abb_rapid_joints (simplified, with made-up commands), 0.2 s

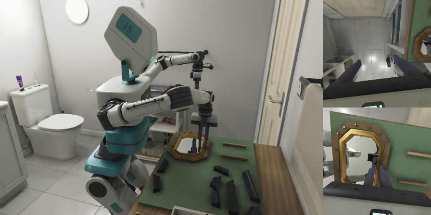R joints 112 9 -112 90 -67 73 -9, 438 -3 43, -1 0 -100, 99 -13 -1, 17. L joints 141 69 -121 105 -69 103 -147, 390 380 182, 0 0 -100, 0 -100 0, 124. Torso joints 272. Base. Camera 406 -1039 642, -16 92 -36, 99 17 -1
T_ROB_R: MoveAbsJ [111.5,9.3,-111.9,90.0,-67.0,73.5,-9.5], v10, fine, tool0;
T_ROB_R: g_MoveTo 17.0;
T_ROB_L: MoveAbsJ [141.4,69.5,-121.1,105.2,-69.2,102.6,-146.9], v10, fine, tool0;
T_ROB_L: g_MoveTo 124.1;
Set_torso [271.8];
Set_base [0.0,0.0,0.0];

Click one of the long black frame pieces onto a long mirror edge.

T_ROB_R: MoveAbsJ [112.1,9.5,-111.3,89.9,-66.4,74.4,-9.7], v50, fine, tool0;
